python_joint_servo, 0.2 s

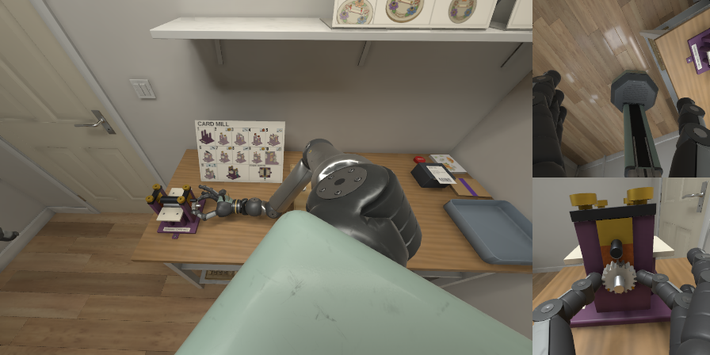R joints 46 56 -115 91 60 7 156, 563 -222 85, 83 56 -1, 56 -83 0, 37, tips 0 -31 145, 23 79 145, 0 24 146, -23 79 145. L joints 133 21 -130 83 -74 41 -126, 594 191 373, 0 0 -100, 0 -100 0, 126, tips 0 76 145, 23 -74 147, 0 -74 147, -23 -74 147. Torso joints 818. Base. Head -54 48. Camera 102 -65 703, 39 -54 -75, -81 -59 0
right.servo_j([0.805, 0.980, -2.010, 1.590, 1.053, 0.120, 2.726])
right.gripper.move(0.037)
right.move_thumb(0.000, -0.031, 0.145)
right.move_index(0.023, 0.079, 0.145)
right.move_middle(0.000, 0.024, 0.146)
right.move_ring(-0.023, 0.079, 0.145)
left.servo_j([2.314, 0.361, -2.269, 1.451, -1.283, 0.724, -2.194])
left.gripper.move(0.126)
left.move_thumb(0.000, 0.076, 0.145)
left.move_index(0.023, -0.074, 0.147)
left.move_middle(0.000, -0.074, 0.147)
left.move_ring(-0.023, -0.074, 0.147)
torso.move(0.818)
base.move(0.000, 0.000, 0.000)
head.move(-0.937, 0.838)

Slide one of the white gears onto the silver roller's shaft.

right.servo_j([0.790, 1.005, -2.014, 1.610, 1.068, 0.136, 2.716])
right.gripper.move(0.055)
right.move_thumb(0.000, -0.038, 0.145)
right.move_index(0.023, 0.096, 0.136)
right.move_middle(0.000, 0.034, 0.146)
right.move_ring(-0.023, 0.096, 0.136)
left.servo_j([2.315, 0.362, -2.268, 1.453, -1.284, 0.723, -2.192])
